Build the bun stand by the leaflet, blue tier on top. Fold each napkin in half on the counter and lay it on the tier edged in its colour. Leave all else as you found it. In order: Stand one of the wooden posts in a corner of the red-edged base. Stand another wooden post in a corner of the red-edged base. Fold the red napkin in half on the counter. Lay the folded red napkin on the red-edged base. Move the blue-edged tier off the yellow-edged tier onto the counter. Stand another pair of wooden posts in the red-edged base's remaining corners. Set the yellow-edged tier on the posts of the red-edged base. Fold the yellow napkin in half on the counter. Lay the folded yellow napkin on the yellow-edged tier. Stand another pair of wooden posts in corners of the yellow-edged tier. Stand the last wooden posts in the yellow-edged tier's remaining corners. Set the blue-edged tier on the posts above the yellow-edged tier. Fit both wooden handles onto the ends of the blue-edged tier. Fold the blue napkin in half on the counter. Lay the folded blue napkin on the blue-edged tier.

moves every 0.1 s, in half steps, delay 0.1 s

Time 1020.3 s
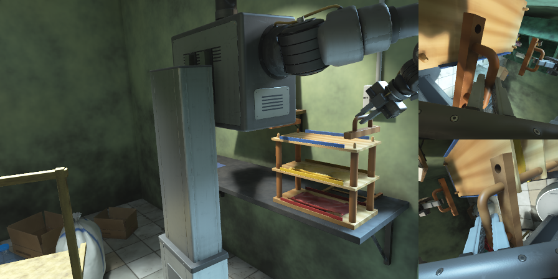C510 R630532501457564563536577446013e652462398 L586532566543564436536423447013e498463624

R523504539500498500500 L515504533500496500500
R523504539500496500500 L515504533502496499500
R521506540 L513504532502496499500
R521506540502496499500 L513504534500496500500
R521506540 L513506534500496500500
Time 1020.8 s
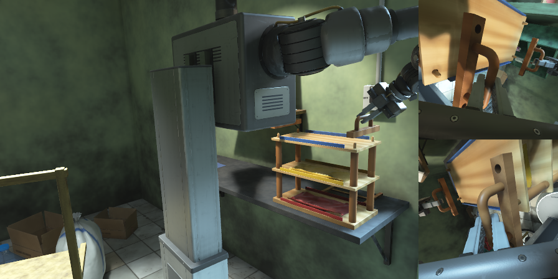C510 R636533511455564562537577447013e654464410 L590533574545565438537424447013e499464624

R523504539499496498500e504498551 L515506533500496500500
R523504539499496498500e502496553 L515506533500494500500
R521506538500496500500 L513504532
R517508531 L509506526500496500500
R512510522 L507510519
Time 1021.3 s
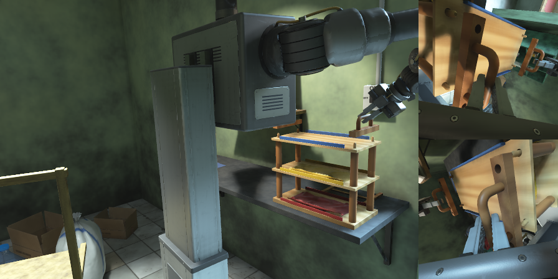C510 R642535521453564560539577449013e655464421 L594535583547564440539423449013e500465624

R507514511 L505514509
R503518503 L502516501
R500516500 L499516498
R499510498 L500512500
R499504498
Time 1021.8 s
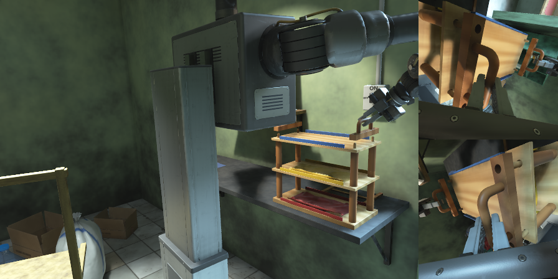C510 R643539523453564561539577449013e655467423 L595539584547564440540424449013e501467624

hold
R500500500500498500500
hold
hold
hold
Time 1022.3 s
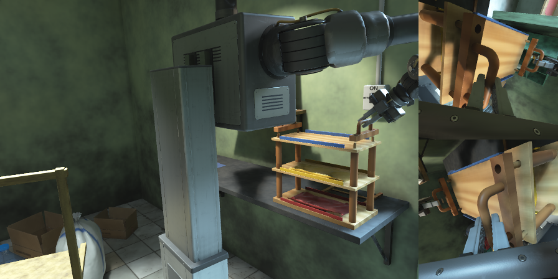C510 R643539523452564560540577449013e655467424 L595539585547564440540424449013e501467624

R499500498
R499502498 L498502499
R499506498 L498506499
R499508498 L500508500
R498508501 L500508500e508494498
R500508500 L500508500e508494498
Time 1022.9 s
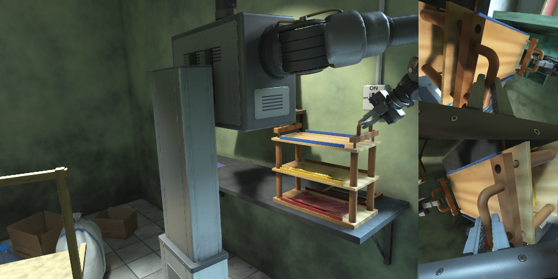C510 R643541523453564560540577449013e656468424 L595541585547564440540424449013e502468624

R499508498 L500508500e504504499
R499508498 L500508500
R498508499 L498508501
R500508500 L498508501
R500508500 L498510501
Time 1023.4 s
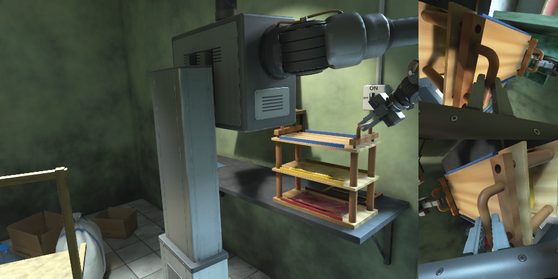C510 R643543523452564560540577449013e656469424 L595543585547564440540423449013e502469624

R500510500 L500510500
R500510500 L500508500
R500510500 L500508500
R500508500 L498510501
R498508499 L498510501
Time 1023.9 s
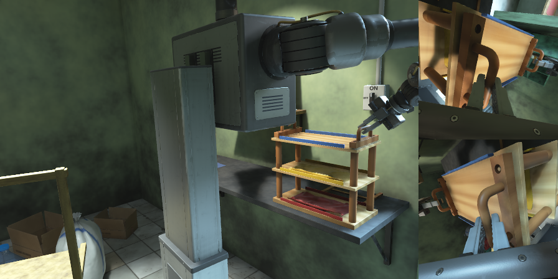C510 R643546523452564560539577449013e656471425 L595545585547564440540423449013e503470624

R498508499 L500508500
L500506500
hold
R500506500
hold
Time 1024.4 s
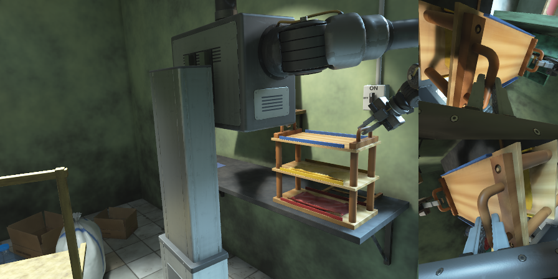C510 R643546523452564560539577449013e656472425 L595546585548564440540423450013e503471624

hold
hold
R498508501 L500506500
R498510501 L500508500
L500510500
R500512500
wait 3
R500508500 L500508500
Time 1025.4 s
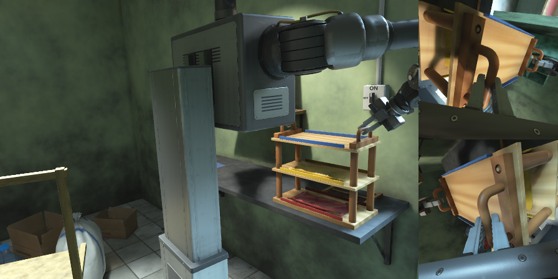C510 R643546523452564561539577450013e656472425 L595546585548564440539423450013e503471624

R498504501 L500504500
R500502500 L500500500
R499498498 L500498500
R499496498 L500496500
L500494500
R498496501
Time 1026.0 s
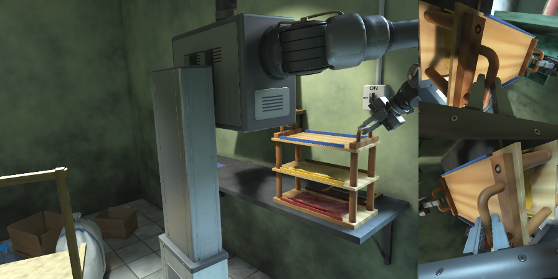C510 R643546523452564560539577449013e656471425 L595545585547564440540423449013e503470624

hold
hold
hold
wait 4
R499492498 L500492500
R499486498 L500486500
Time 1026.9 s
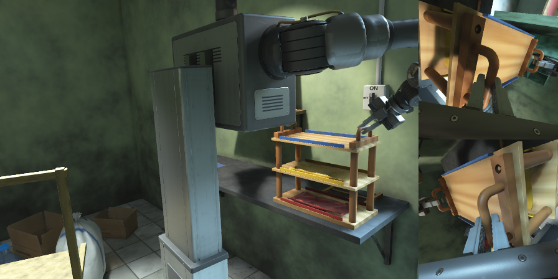C510 R643545523452564560540577449013e656471424 L595545585547564440540424449013e503470624

R500480500 L499482498
R500480500 L499480498
R500482500 L500480500
R500484500 L500484500
L500490500
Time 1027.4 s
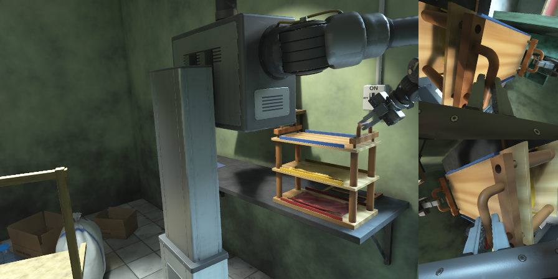C510 R643541523453564560540577449013e656468424 L595541585547564440540424449013e502468624

L500496500
R499504498 L500504500
R499508498 L499510498
R500512500 L499512498
R500512500 L500512500
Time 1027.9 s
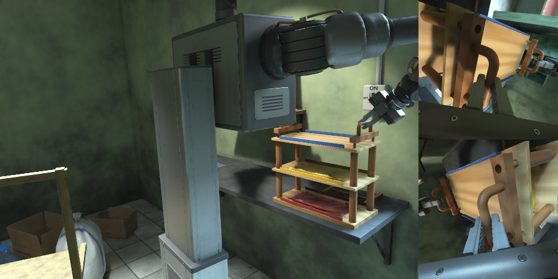C510 R643542523452564560540577449013e656469424 L595542585547564440540424449013e502469624

R500514500e501502504 L500512500
R500514500 L500514500
R500514500 L500514500
R499512498 L498514501
R499510498 L500510500
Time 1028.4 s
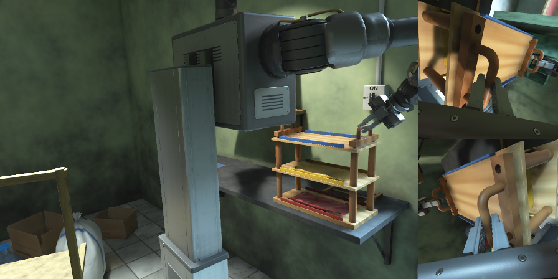C510 R643545523452564560539577449013e656470425 L595545585547564440540423449013e503470624

R499510498 L500508500
R500508500 L499508498
R500508500 L499508498
R498512501 L500510500
R500514500 L500514500
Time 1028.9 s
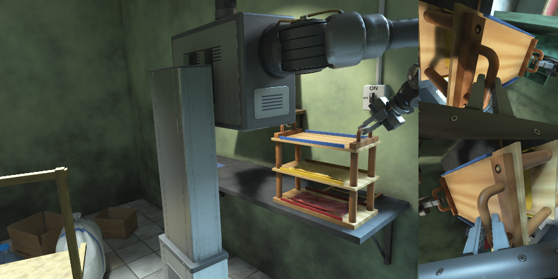C510 R643546523452564560539577450013e656471425 L595546585548564440540423450013e503471624

R500516500 L500516500
R500518500 L500518500
hold
hold
hold
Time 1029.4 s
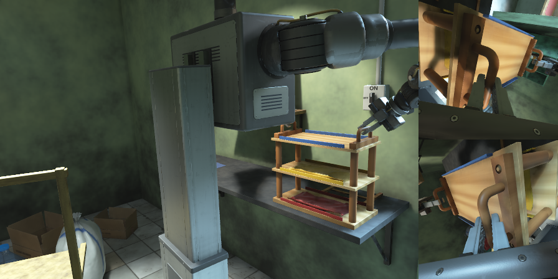C510 R643546523452563561539577450013e656472425 L595546585548563440539423450013e503472624

R500514500 L500512500
R500510500 L500508500
R500506500 L500504500
R500502500 L500500500
R500500500
L499498498
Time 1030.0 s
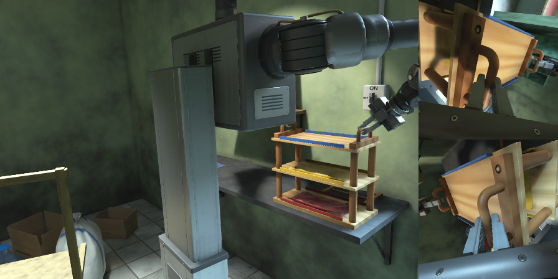C510 R643546523453564560540577450013e656471425 L595546585548564440540423449013e503471624

R500498500
L500496500
hold
hold
hold
